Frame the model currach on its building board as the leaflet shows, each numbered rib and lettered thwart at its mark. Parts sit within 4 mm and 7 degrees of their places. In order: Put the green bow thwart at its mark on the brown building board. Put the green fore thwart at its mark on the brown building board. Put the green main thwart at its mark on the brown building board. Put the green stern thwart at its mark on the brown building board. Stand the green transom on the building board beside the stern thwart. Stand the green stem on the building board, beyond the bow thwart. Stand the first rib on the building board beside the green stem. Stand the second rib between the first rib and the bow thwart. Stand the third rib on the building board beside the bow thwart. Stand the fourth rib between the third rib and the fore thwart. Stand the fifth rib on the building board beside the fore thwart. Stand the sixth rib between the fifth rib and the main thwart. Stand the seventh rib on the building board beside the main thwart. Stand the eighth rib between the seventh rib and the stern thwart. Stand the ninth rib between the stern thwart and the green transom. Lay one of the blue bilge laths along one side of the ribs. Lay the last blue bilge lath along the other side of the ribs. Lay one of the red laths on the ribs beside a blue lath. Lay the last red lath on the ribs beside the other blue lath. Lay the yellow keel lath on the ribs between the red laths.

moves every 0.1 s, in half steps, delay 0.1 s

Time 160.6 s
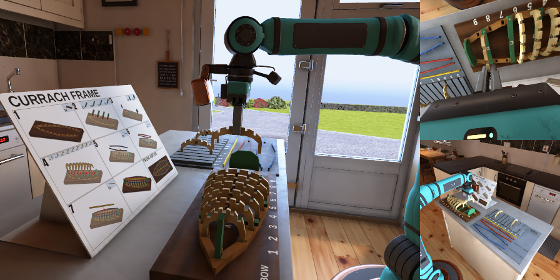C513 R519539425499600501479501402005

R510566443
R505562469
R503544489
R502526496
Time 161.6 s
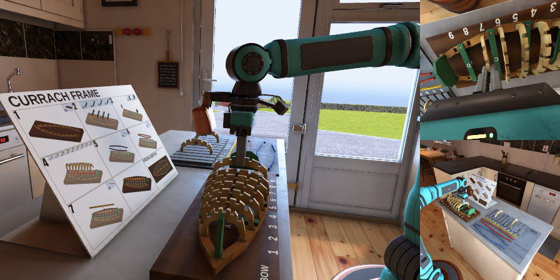C513 R520554412499600500479500402005

hold
R502498503
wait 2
R503500501
R503504501
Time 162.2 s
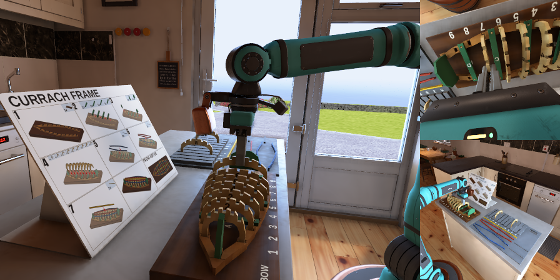C513 R520554413499600500479500402005

R503508501
R501510502
R501512502
R501512502
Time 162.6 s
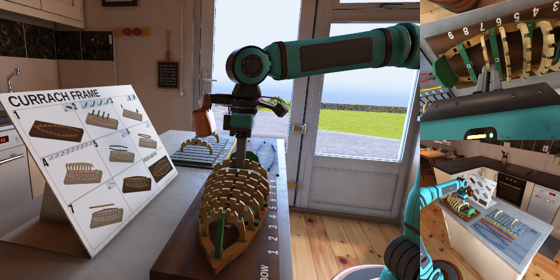C513 R520555413499600500479500402005

R503514501500500500500
R501516502
hold
hold
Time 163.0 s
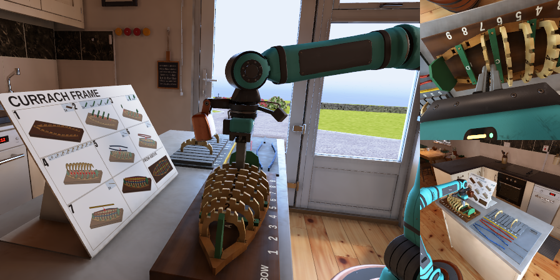C513 R520558413500600500479500402005

hold
R503498501500500500510
R503498501500500500507
hold
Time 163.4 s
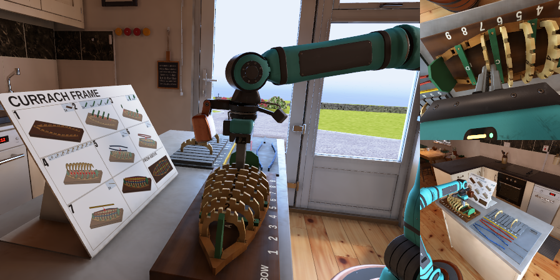C513 R520558413500600500479500402015

hold
hold
hold
hold
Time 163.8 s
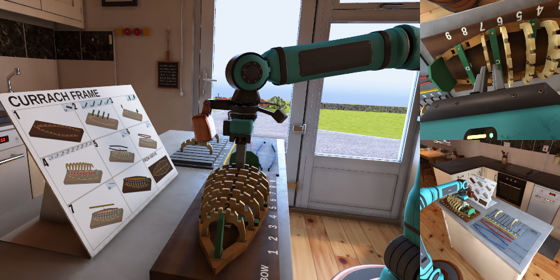C513 R520558413500600500479500402012

hold
hold
R501494502
R501472502
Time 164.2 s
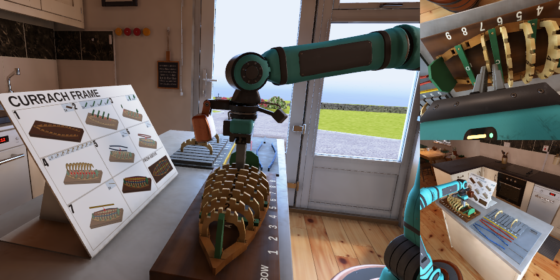C513 R520558413500600500479500402012

R501446502
R501418509
R495406522500500500509
R484418552
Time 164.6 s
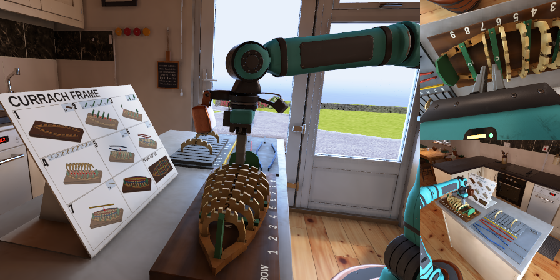C513 R520551413500600500479500402012

R473446579
R465474603
R460490615
R457498622
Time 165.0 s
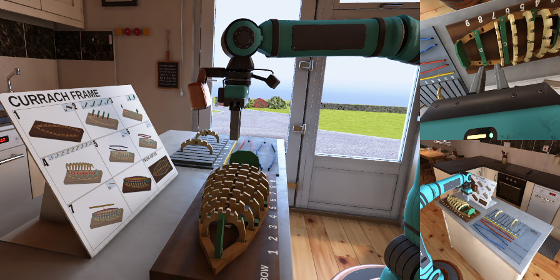C513 R516540425500600500479500402021

R458500624
R458500624
R460500623
R458502624
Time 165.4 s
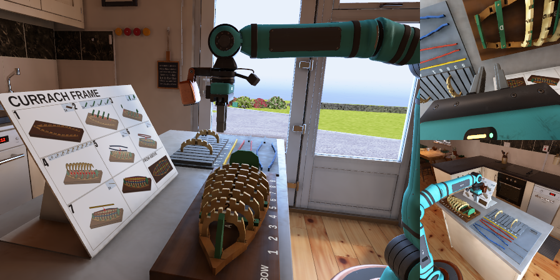C513 R508540446500600499479499402021

R458504624
R457508622
R459510621
R458518619
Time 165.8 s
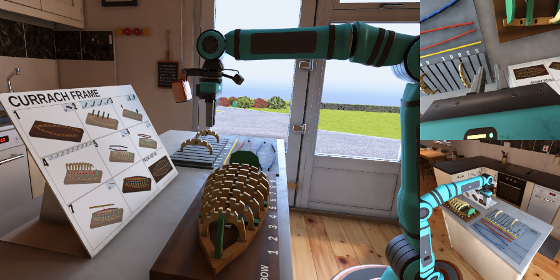C513 R501541468500600499479499402021

R459526618
R464538606
R468548594
R478552567
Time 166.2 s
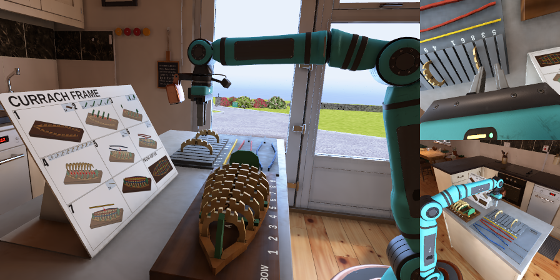C513 R493545489500600499479499402021

R487548543
R494536518
R499524505
hold
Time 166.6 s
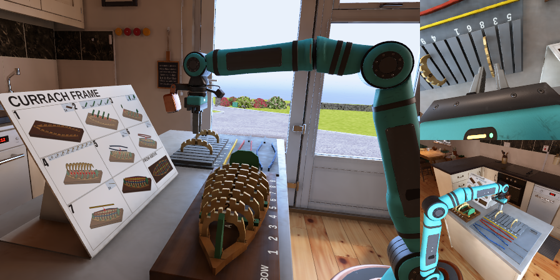C513 R490554498500600500479500402021

hold
R502498499
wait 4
R502496496
hold
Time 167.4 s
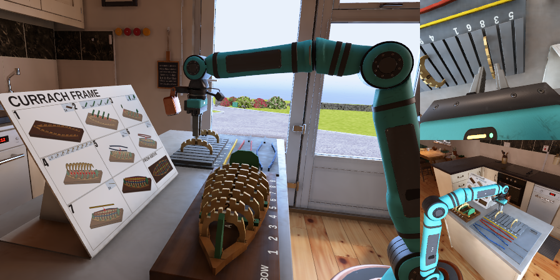C513 R490556498500600500479500402021

hold
hold
R501514497
R501528497
R502538499
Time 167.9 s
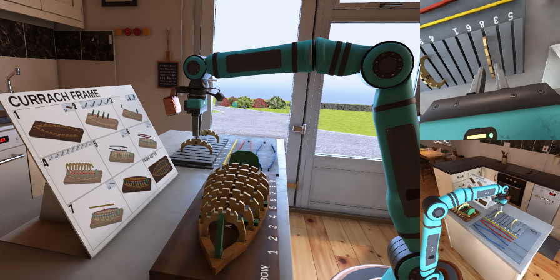C513 R490556498500600500479500402021

R503536498
R503526498
R503514498
hold
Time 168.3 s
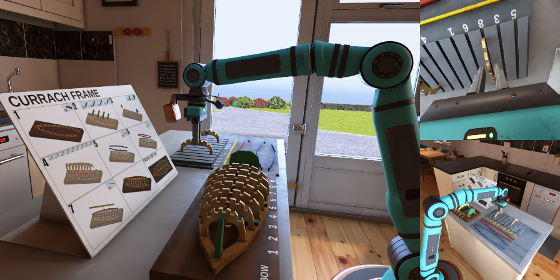C513 R490563498500600500479500402021

hold
hold
R501498497500500500479
hold
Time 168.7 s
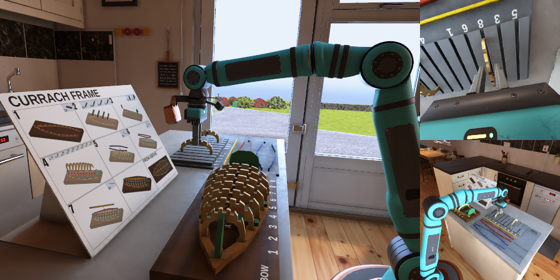C513 R490564498500600500479500402021

hold
hold
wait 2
R502470499
R502442496
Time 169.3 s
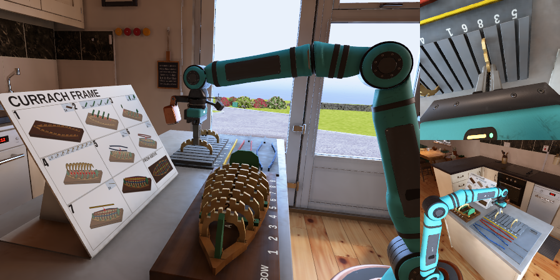C513 R490564498500600500479500402005

R512412477
R521402454
R534408425
R542422404
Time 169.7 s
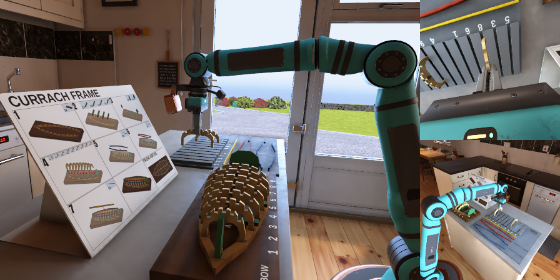C513 R492552495500600500479500402005

R549440388
R552454382
R555462378
R555470378
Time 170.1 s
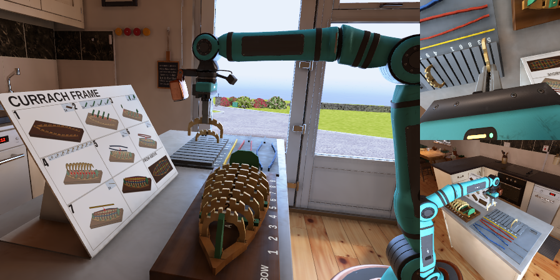C513 R499540477500600500479500402005

R556474377
R556482377
R555488375
R555496375
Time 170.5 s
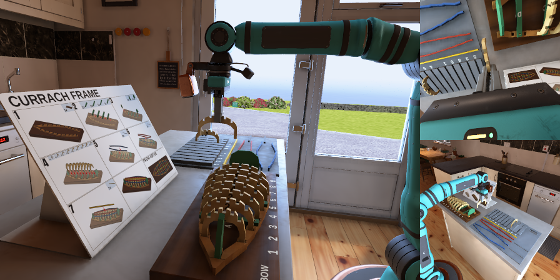C513 R508536455500600501479500402005

R555510378
R553526383
R546552399
R537572419
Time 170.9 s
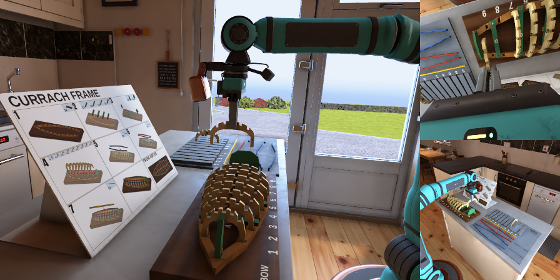C513 R518537434500600501479501402005

R523578449
R512570474
R506550491
R503530498
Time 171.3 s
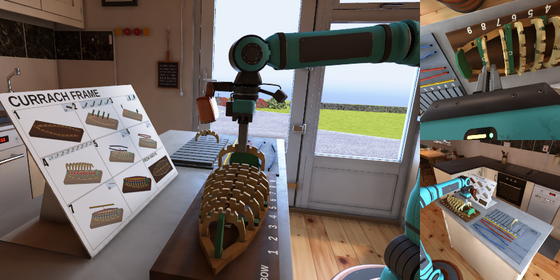C513 R522550422500600500479500402005

hold
hold
hold
hold
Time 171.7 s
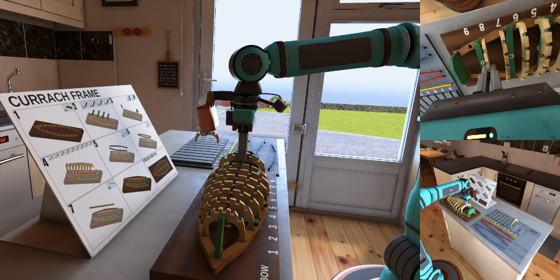C513 R522554422500600500479500402005

hold
hold
R501500502
hold
hold
R503498501
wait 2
R503500501
R503504501
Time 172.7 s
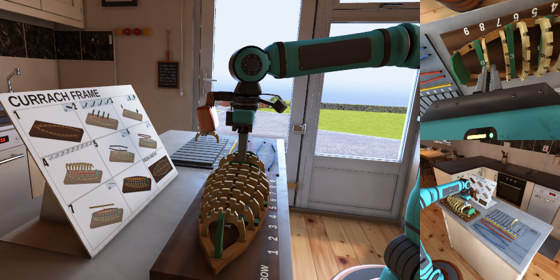C513 R522554422500600500479500402005

R503508501
R501510502
R501510502
R501510502
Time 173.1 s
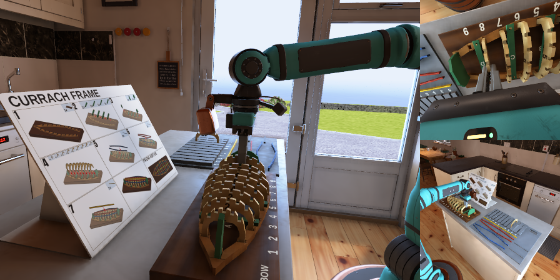C513 R522556422500600500479500402005

R503512501
R503512501
hold
hold
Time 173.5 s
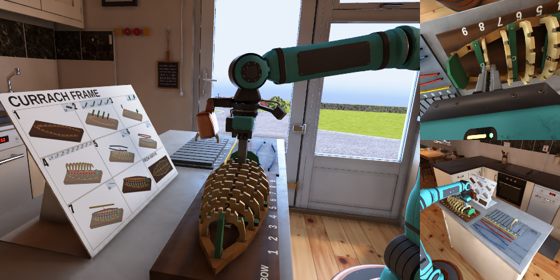C513 R522558422500600500479500402005

hold
R503500501500500500510
R503498501500500500507
hold
hold
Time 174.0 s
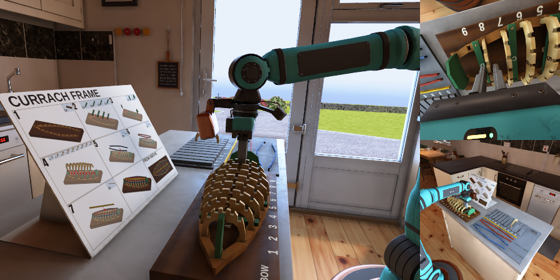C513 R522559422500600500479500402015

hold
hold
hold
hold
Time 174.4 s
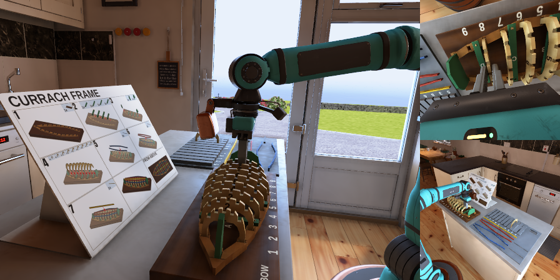C513 R522558422500600500479500402012

hold
R501494502
R501472502
R501446502
R501420506
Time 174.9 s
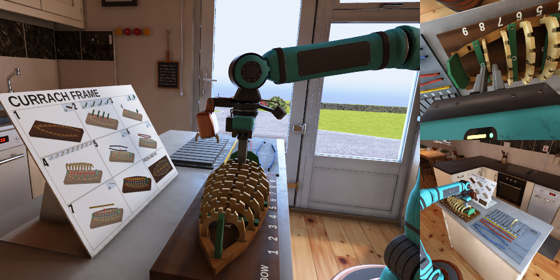C513 R522557423500600500479500402012

R498408520500500500509
R491420555
R483440588
R478466614
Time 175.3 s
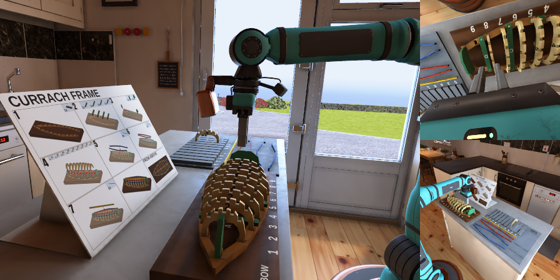C513 R522543426500600500479500402021

R478484626
R478498630
R478506633
R475512632
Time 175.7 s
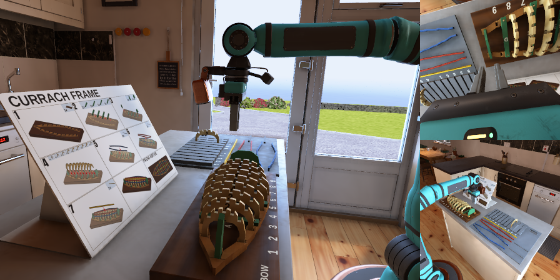C513 R518539447500600499479499402021

R475512632
R477514631
R477512631
R477512631
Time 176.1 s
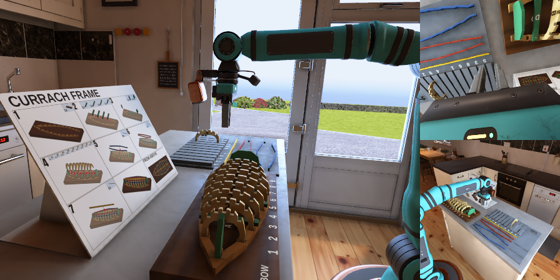C513 R513541470500600499479499402021

R475514632
R475514632
R477514631
R477516631
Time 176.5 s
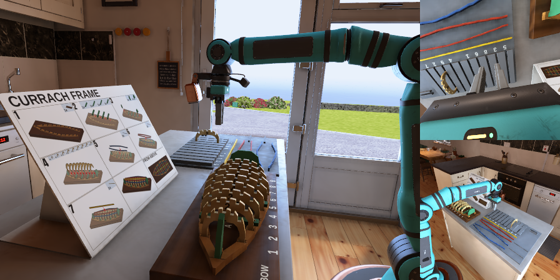C513 R509544493500600499479499402021

R477518631
R476520629
R476522627
R478524621
